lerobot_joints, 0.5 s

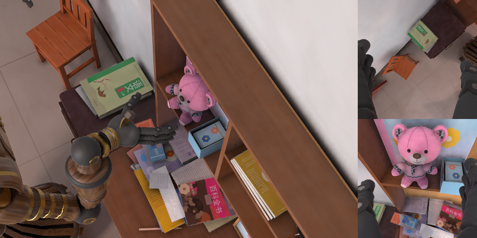R joints 31 7 143 20 -104 94, 558 -191 586, 90 25 -36, 26 -96 0, 126, tips 0 -75 145, 23 74 147, 0 74 146, -23 74 147. L joints 29 108 130 -70 79 -98, 419 373 604, 42 -8 -91, -68 -69 -25, 126, tips 0 76 145, 23 -74 147, 0 -74 147, -23 -74 147. Torso joints 840. Camera 341 -761 1874, 19 37 -91, 90 -43 2
{"right_j1.pos": 31.4, "right_j2.pos": 6.6, "right_j3.pos": 142.8, "right_j4.pos": 20.2, "right_j5.pos": -104.0, "right_j6.pos": 93.8, "right_grip.pos": 100, "right_thumb_x.pos": 0.0, "right_thumb_y.pos": -75.4, "right_thumb_z.pos": 144.8, "right_index_x.pos": 23.0, "right_index_y.pos": 73.9, "right_index_z.pos": 147.1, "right_middle_x.pos": 0.0, "right_middle_y.pos": 74.1, "right_middle_z.pos": 146.3, "right_ring_x.pos": -23.0, "right_ring_y.pos": 74.4, "right_ring_z.pos": 146.5, "left_j1.pos": 28.6, "left_j2.pos": 107.7, "left_j3.pos": 130.1, "left_j4.pos": -70.2, "left_j5.pos": 79.0, "left_j6.pos": -98.3, "left_grip.pos": 100, "left_thumb_x.pos": 0.0, "left_thumb_y.pos": 75.8, "left_thumb_z.pos": 144.9, "left_index_x.pos": 23.0, "left_index_y.pos": -74.1, "left_index_z.pos": 146.5, "left_middle_x.pos": 0.0, "left_middle_y.pos": -74.1, "left_middle_z.pos": 146.5, "left_ring_x.pos": -23.0, "left_ring_y.pos": -74.1, "left_ring_z.pos": 146.5, "t1.pos": 840.0}

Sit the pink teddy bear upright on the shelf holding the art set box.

{"done": true}
